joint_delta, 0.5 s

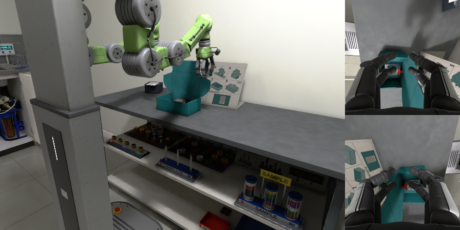R joints -2 0 84 36 122 145 -51, 574 -185 232, 15 0 -99, -98 9 -15, 28, tips 19 -22 146, 18 22 147, -18 22 147, -18 -22 147. L joints -6 1 80 42 116 151 -50, 570 152 233, 16 0 -99, 98 12 15, 28, tips 18 22 147, 18 -22 147, -18 -22 147, -18 22 147. Torso joints 721. Base. Camera -468 -758 421, 75 57 -34, 61 -79 0

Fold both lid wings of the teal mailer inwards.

R487665396398505495489498t500501500i500500501m500499500r500500500 L494697366378524481491498t500500500i500501500m500501500r500499500 B500500500
